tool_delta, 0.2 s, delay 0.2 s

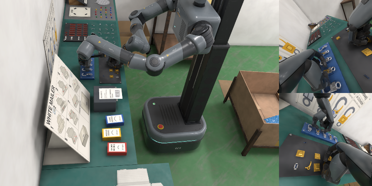R -39 1027 1275, -1 100 0, -93 0 36, 0, tips 17 33 107, 25 57 109, 6 44 70, -13 41 62. L -199 1015 1225, 0 100 -2, 29 -2 -96, 5, tips 17 -31 107, 25 -62 109, 6 -43 74, -13 -41 65. Camera 1040, 7 69 72, 99 -11 0

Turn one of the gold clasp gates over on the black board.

R479539479501499455499t502506497i500494497m500500496r500500496 L510522485500500526499t500499500i500500500m500500501r500500502
